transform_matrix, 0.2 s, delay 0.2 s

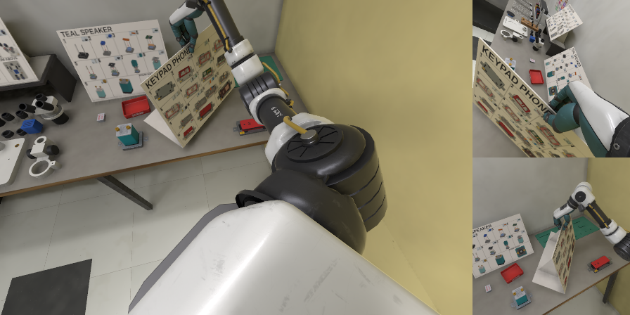R 558 -430 327, -1 1 -100, 92 40 0, 0, tips 16 36 124, 19 49 124, 5 46 124, -12 44 120, -27 52 108. Base. Head -50 60. Camera 36 -57 684, 32 -38 -87, -76 -64 0
matrix: -0.396 0.918 -0.006 0.558 0.918 0.396 0.007 -0.430 0.008 -0.002 -1.000 0.327; gripper: 0.000; thumb: 0.016 0.036 0.124; index: 0.019 0.049 0.124; middle: 0.005 0.046 0.124; ring: -0.012 0.044 0.120; little: -0.027 0.052 0.108
base: 0.000 0.000 0.000
head: -0.871 1.046

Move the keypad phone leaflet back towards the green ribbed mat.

matrix: -0.142 0.990 -0.005 0.541 0.990 0.142 0.011 -0.454 0.011 -0.003 -1.000 0.327; thumb: 0.019 0.065 0.110; index: 0.020 0.033 0.116; middle: 0.005 0.038 0.119; ring: -0.012 0.043 0.119
head: -0.871 1.045
